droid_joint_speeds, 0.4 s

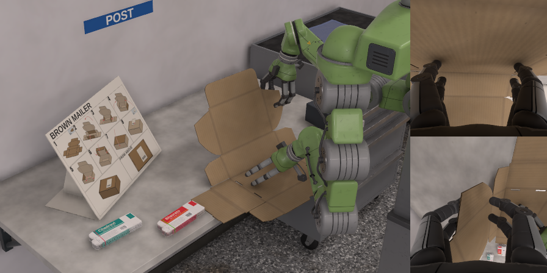R joints -3 -16 86 48 135 138 -41, 534 -143 172, 18 13 -98, -98 11 -16, 42, tips 18 -30 147, 18 27 146, -18 27 146, -18 -33 147. L joints -44 -32 21 115 128 84 108, 409 38 26, 68 -3 -74, 4 100 0, 126, tips 16 73 146, 18 -76 145, -18 -74 147, -18 74 147. Torso joints 752. Base. Camera -616 1401 1161, 59 -62 -51, -72 -69 0

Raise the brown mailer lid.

[-0.10, -1.22, -0.27, 1.78, 0.03, -0.19, 0.07, 0.68, 0.000, 0.000, 0.000, 0.000, 0.000, 0.000, 0.000, 0.000, 0.000, 0.000, 0.000, 0.000, -0.23, -0.18, 0.01, -0.10, -0.37, -0.41, 0.65, 0.07, 0.003, 0.002, 0.000, 0.000, 0.005, 0.002, 0.000, 0.000, 0.000, 0.000, 0.000, 0.000, -0.002, 0.000, 0.000, 0.000]
